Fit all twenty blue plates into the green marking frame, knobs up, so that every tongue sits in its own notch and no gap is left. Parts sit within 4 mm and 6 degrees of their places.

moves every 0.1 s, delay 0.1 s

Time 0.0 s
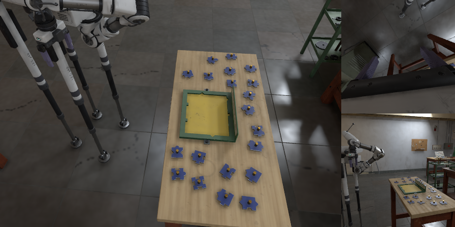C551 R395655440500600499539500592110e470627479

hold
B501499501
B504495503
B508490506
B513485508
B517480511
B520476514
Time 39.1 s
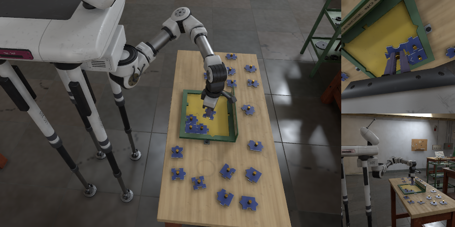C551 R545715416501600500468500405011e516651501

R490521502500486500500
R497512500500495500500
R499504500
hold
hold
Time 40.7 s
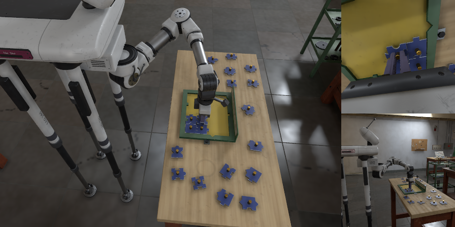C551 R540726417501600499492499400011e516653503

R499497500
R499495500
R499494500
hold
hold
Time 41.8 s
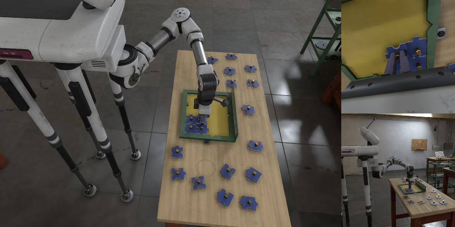C551 R540726417501600500492500400011e516652502

R500504500
R500503500
hold
hold
R500500500500500500500
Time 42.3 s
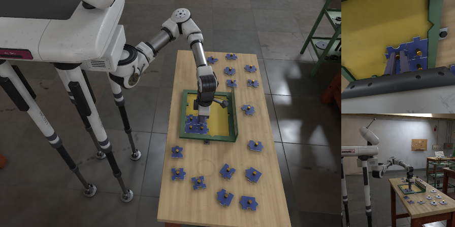C551 R540728417501600500492500400011e516653502

hold
hold
hold
R500500500500500500515
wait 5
R500498500
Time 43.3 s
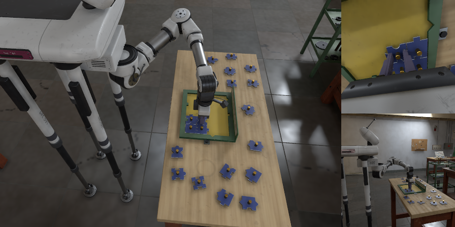C551 R540728417502600500492500400026e516653502

R500493500500500501500
R500486498
R501478494
R503478483
R506487466
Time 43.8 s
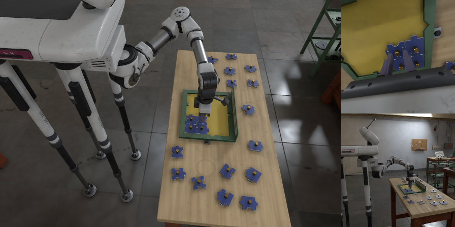C551 R540722416501600500492500400026e516650501

R509496451
R510500442
R510501439
R511500438
R511500438
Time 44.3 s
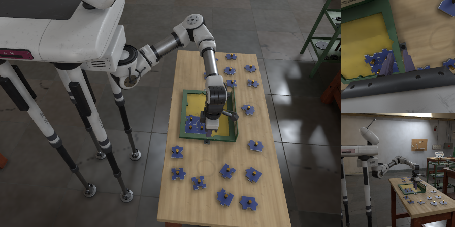C551 R545718390500600500492500400026e531648478

R511500438
R511500438
R511501438
R511501438
R511500438
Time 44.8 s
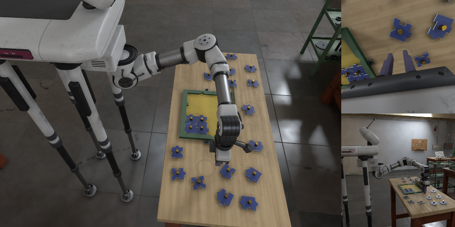C551 R551718356500600501492501400026e540651444

R510502443
R509508454
R507512469
R504513485
R502510495
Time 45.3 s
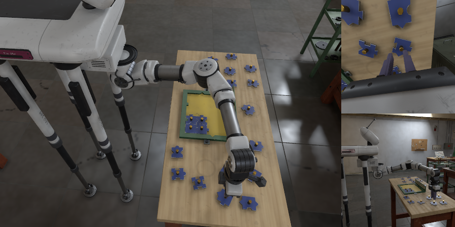C551 R556721329500600501492501400026e538657417

hold
hold
hold
R501507500
R501514500
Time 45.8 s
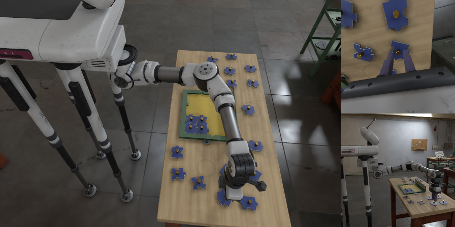C551 R556724328500600500492500400026e538659416

R500515500
R500510500500500500474
R500506500
hold
hold
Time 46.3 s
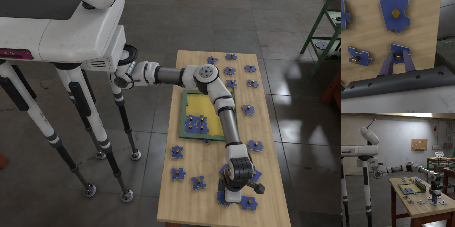C551 R556729328500600500492500400026e538662415

hold
hold
R500499501
R500493501500501500500
R499486503500503500500
R496475513500510500500
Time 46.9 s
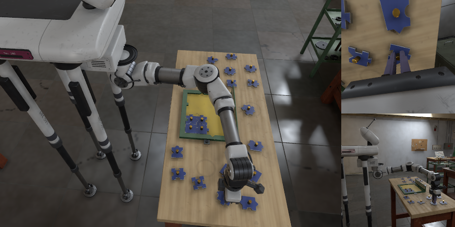C551 R556729328500600500492500400011e538661416

R493469526500519500500
R490476541500529500500
R487488551500538500500e507494553
R486496556500542501500e506501558
R485499557501543501500
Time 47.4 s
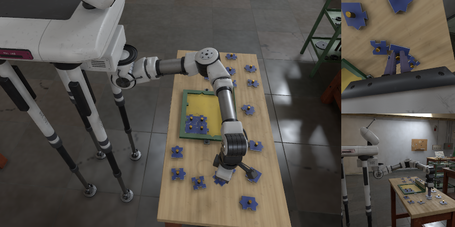C551 R552717344501600500451500413011e540654434

R485500557501543501500
R485500557501543501500
R485500558500542500500
R485500558500543500500
R485500558501543501500
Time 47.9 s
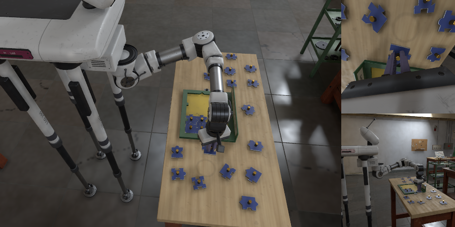C551 R544717375502600500403501475011e538656465

R485500557501543501500
R485500557501543501500
R485500558501543500500
R485500558501543500500
R485500556501542501500e460524551
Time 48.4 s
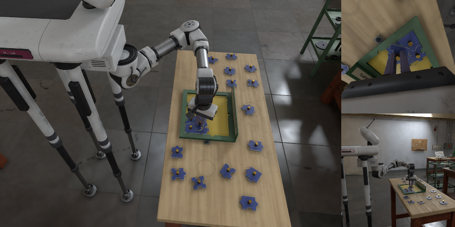C551 R535717406502600500415501553011e525663496

R487501549500537501500e461525541
R490503540500529501500e465518531
R494510525501518500500e478515518
R497517510501508500500e491514508
R499517503e497509503
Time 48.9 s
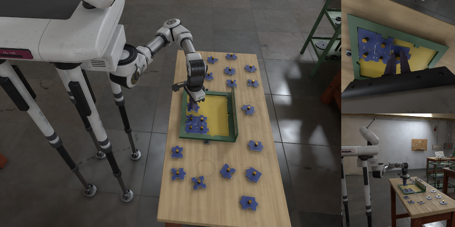C551 R529719430501600500459501591011e506674516

R500511501500501500500
R500505500
hold
hold
hold
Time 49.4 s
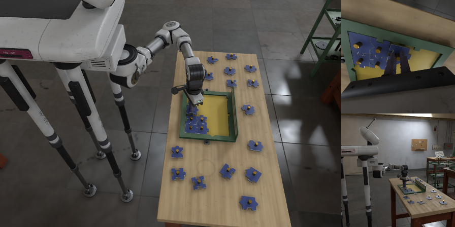C551 R529725431501600500462500592011e505677517

R500501500
R499503499500499500500
R499505499
R500506500
R500505500
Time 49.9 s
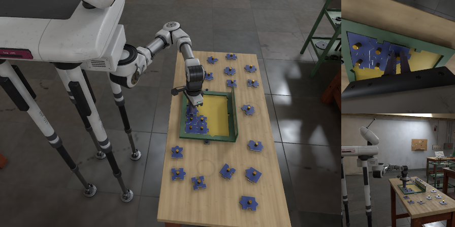C551 R528727430501600500461500592011e505677517

R500504500
R500502500
hold
hold
R500501500500500500515
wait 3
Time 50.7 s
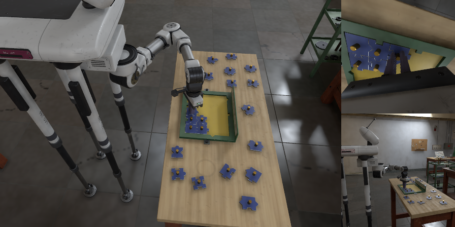C551 R528728430501600500461500592011e505678517

hold
hold
R500496500
R500490500
R501484501
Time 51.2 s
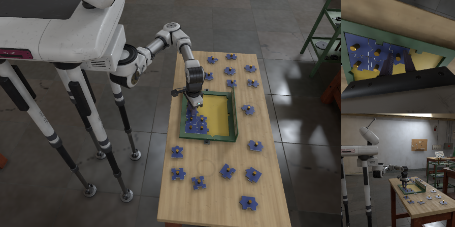C551 R528728430501600500461500592026e505678517

R501482503
R505485512
R511493526
R517499540e465493519
R522500550e457490522
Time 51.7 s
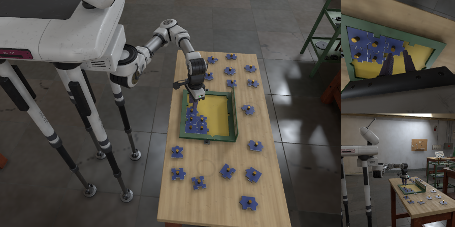C551 R531720436501600500461500592026e500675520

R523499555e459496518
R524500557
R524501557
R524500557
R525500557
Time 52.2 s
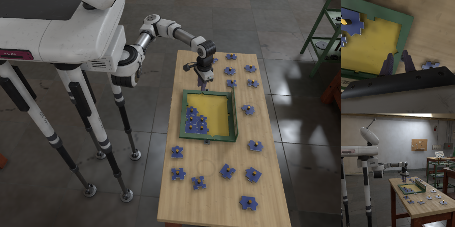C551 R543720466500600500461500592026e479674529

R525500556
R522501550
R517503539
R511506525
R505509511
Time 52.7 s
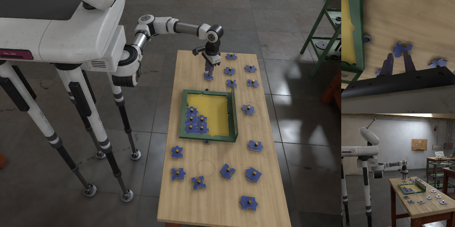C551 R554721494500600500461500592026e473676530

R502508502
hold
hold
hold
R499506500
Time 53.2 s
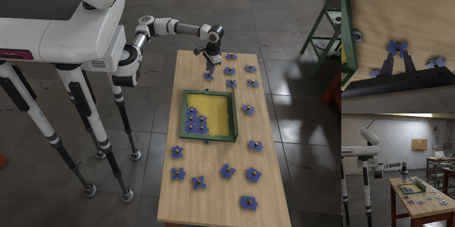C551 R555724497500600500461500592026e473677531

R499513500
R500514500
R500511500500500500474
R500506500
hold
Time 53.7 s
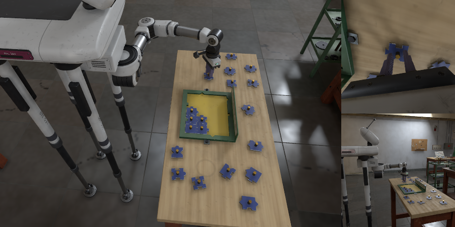C551 R555729497500600501461500592026e472680531

hold
hold
hold
R500499500
R499493498500498500500
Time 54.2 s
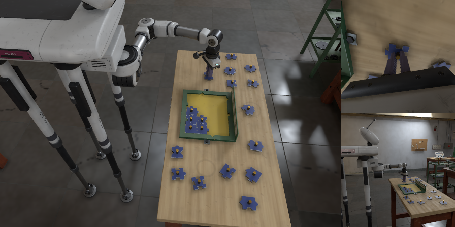C551 R555729497500600501461500592011e472680531

R497486493500495500500
R490484480500484500500
R483487465500473500500
R477492454500464500500e504495499
R474497447499458500500e508496498
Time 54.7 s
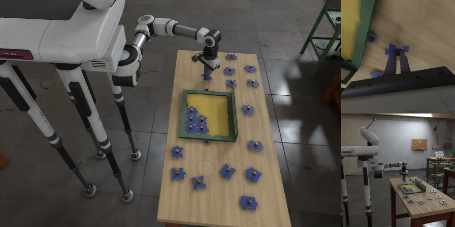C551 R550723485501600501435500576011e473676531

R472500445499456500500e512495497
R472500445499456500500
R472500444499456500500
R473500446499458501500
R478500455499464501500
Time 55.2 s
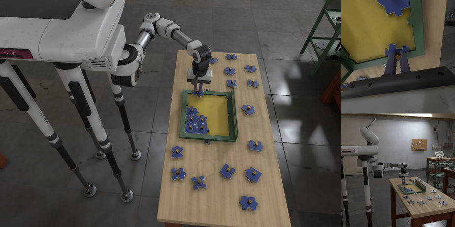C551 R536723455501600501400501505011e481672528

R484500467499473500500
R490503481499485500500
R496505492500494500500
hold
hold
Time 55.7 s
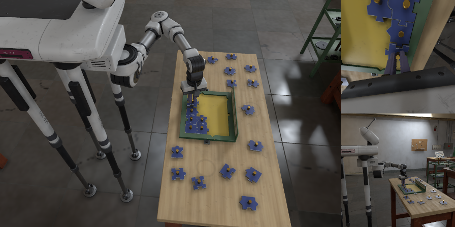C551 R530725443501600501404501471011e491668524

hold
R501501501
R501504501500499500500
R500505500
R500505500
R500506500
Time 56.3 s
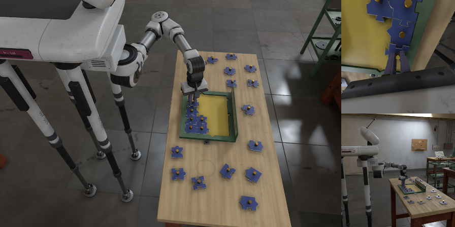C551 R530726443501600501405501470011e491668524

R500505500
hold
R500501500
hold
hold
R500500500
hold
hold
hold
R500500500500500500515
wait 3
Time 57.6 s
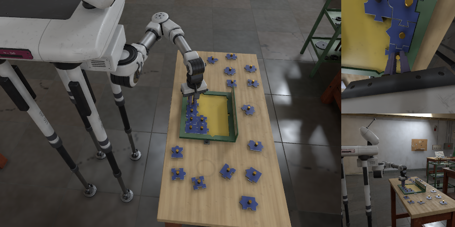C551 R530728443501600501405501470011e491669524

hold
hold
R500498500
R500491500
R501484498
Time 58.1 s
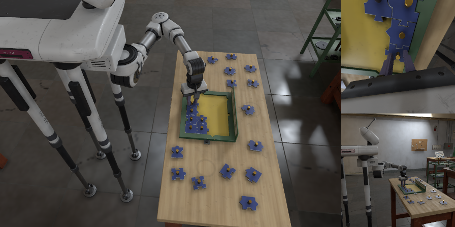C551 R530728443501600501405501470026e491669524

R504478494
R510479484500501500500
R520488468500502500500
R528497454500502500500
R532500447500502500500
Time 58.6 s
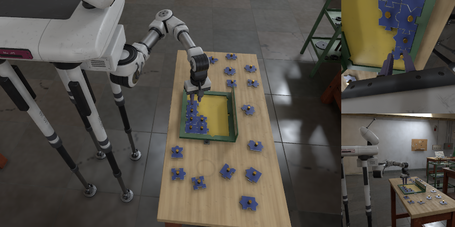C551 R535718436501600501404501472026e500663518

R533500445499503500500
R533500445499503500500
R534500445500502499500
R535500445500502499500
R535500444500503499500
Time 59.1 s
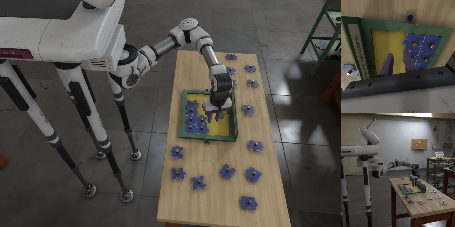C551 R553718406500600501403500476026e527661492

R534501445500503499500
R534501445499503499500
R534500445
R535500445500502499500
R535501445500503499500
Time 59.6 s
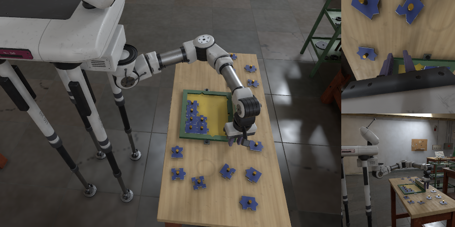C551 R571718376500600500402500480026e541662460

R532503449499503499500
R527508459499502499500
R520512471
R511513485500501499500
R504511496
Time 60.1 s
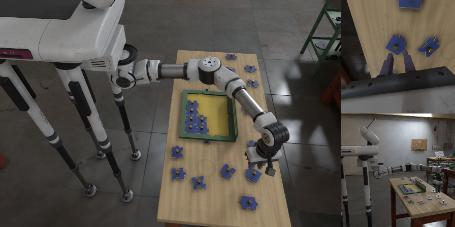C551 R587721352500600500401500484026e542666430

hold
hold
hold
R501507500
R501513501
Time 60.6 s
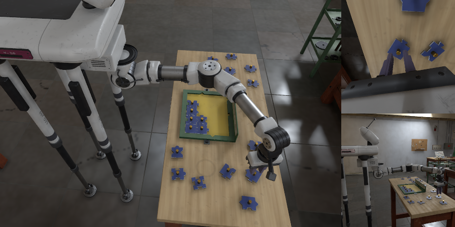C551 R587724351500600500401500485026e542667429

R500514501
R500511500500500500474
R500506500
R500502500
hold
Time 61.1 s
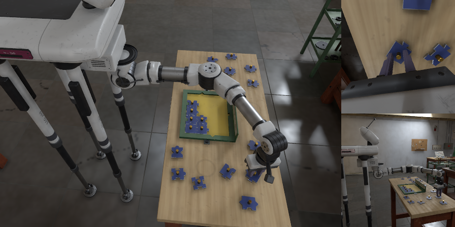C551 R588729351500600500401500485026e543670429

hold
hold
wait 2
R500499500
R499494502500499500500
R496485507500496500500
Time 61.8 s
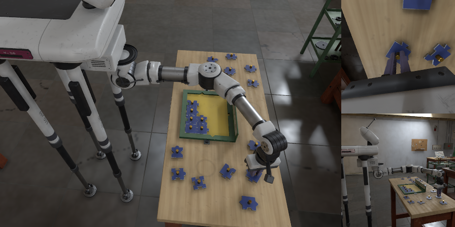C551 R588729351500600500401500485011e543670429

R489472520500488500500
R482462535500480500500
R476458547500473501500
R471462554500468501500e492477560
R470474556500467501500
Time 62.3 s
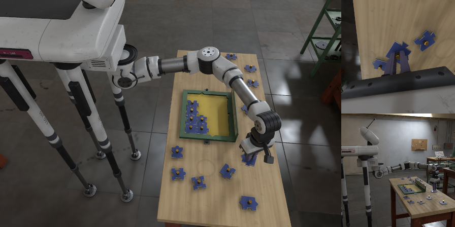C551 R580714364501600500409501458011e542660446

R470487557500467501500
R470495557500467501500
R469498557501467501500
R469500557501467501500
R470500556500466501500
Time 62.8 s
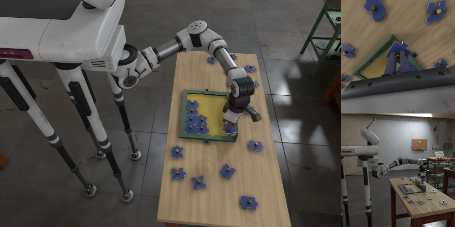C551 R564707395502600500450501413011e532652479

R470499556500466501500
R470499557500467501500
R470499557500467501500e453502549
R469500556500467501500e452515548
R470504556500467500500e446513543
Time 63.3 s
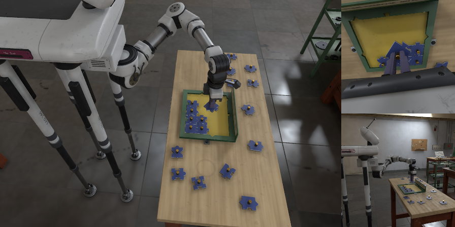C551 R547707425501600500511500401011e509648507

R471508556500467500500e439507537
R473517550500471501500
R478526541500476501500
R487531525500485501500
R494529511500493500500
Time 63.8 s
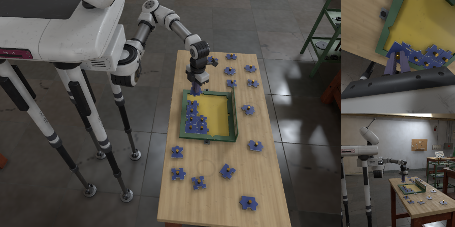C551 R532714453501600500562499421011e479654525

R498521503
R499512501
R500505500
hold
hold
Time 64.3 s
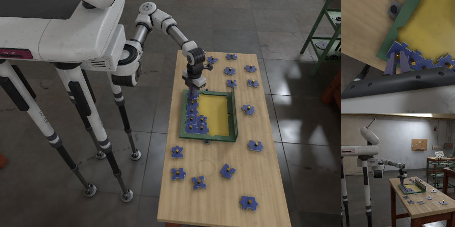C551 R531725455501600500566500425011e477658527

hold
R500501500
R500503500
R500505500
R500506500
R500505500
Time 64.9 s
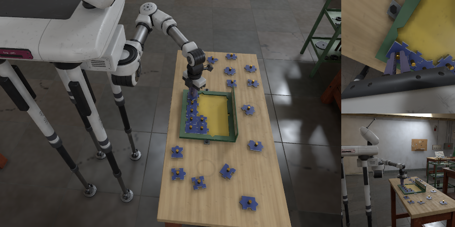C551 R531726455501600500566499425011e477659527

R500505501
hold
R500501501
hold
hold
R500500500
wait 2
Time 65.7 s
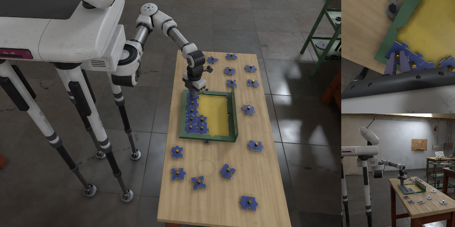C551 R531728455501600500566500425011e477659527

hold
hold
hold
hold
hold
R500500500500500500515
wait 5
R500499500
R500493500
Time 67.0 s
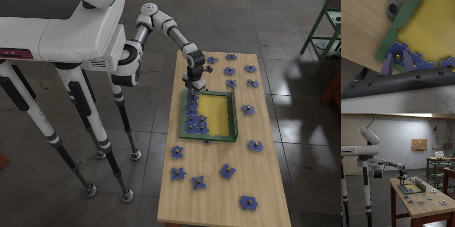C551 R531728455501600500566500425026e477659527

R500487502
R503480505
R509477511500501500500
R519485524500502500500
R529495537500502500500
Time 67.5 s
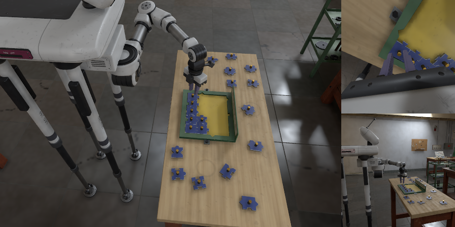C551 R533720458501600500566500425026e475656527

R535499545500502501500
R537500549501503500500
R538500550
R538500550500502500500
R539500550500503500500
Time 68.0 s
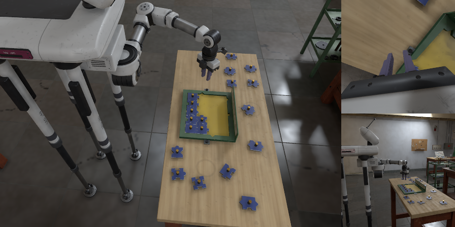C551 R550718482500600500563500422026e473659528

R539501550501503499500
R539501550501503499500
R539500550501503499500
R539500550501503499500
R539500550
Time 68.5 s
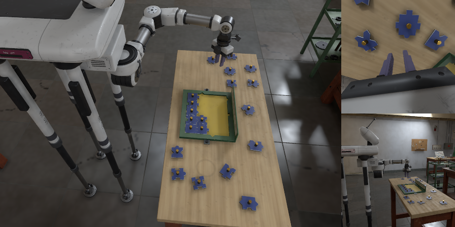C551 R571718509500600500558500419026e483663526

R539500549501502500500
R537502546501503500500
R530507538
R522511528501502499500
R513512515
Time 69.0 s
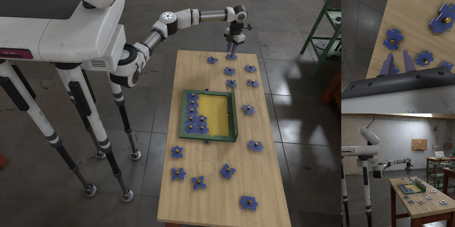C551 R589720534499600499555500416026e502666518

R506511505
R502506501
hold
hold
R500507500
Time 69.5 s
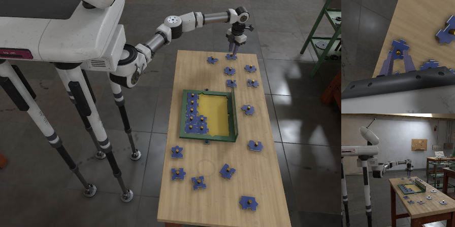C551 R593724539500600500554500416026e506669516

R500513500
R501514500
R501511499500500500474
R500506499
hold
